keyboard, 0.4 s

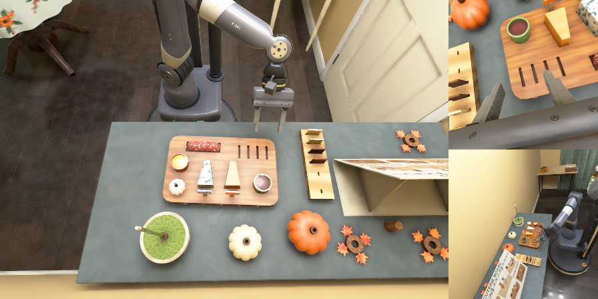R 149 611 351, -2 77 -64, -100 0 3, 62. Base. Camera 734, 2 91 41, 100 -2 0

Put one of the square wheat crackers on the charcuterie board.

> d89 f10 w39 k1
